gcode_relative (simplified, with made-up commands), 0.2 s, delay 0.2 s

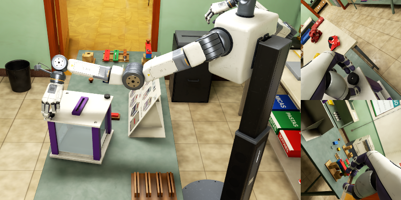R 429 -380 424, 42 -10 -90, 52 84 15, 22, tips 15 28 124, 24 65 125, 6 66 125, -10 41 66, -21 39 59. L 524 701 242, 0 0 -100, 49 -87 0, 39, tips 15 -20 125, 23 -74 125, 6 -74 125, -10 -40 66, -22 -39 59. Base. Camera -586 1365 1134, 54 -64 -54, -75 -66 5

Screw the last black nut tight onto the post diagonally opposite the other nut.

T1 G91 G1 X0.0 Y0.0 Z0.0 A0.0 B0.0 C0.0 S22.3
T2 G91 G1 X-0.8 Y-0.2 Z0.1 A0.1 B-0.1 C0.2 S39.2
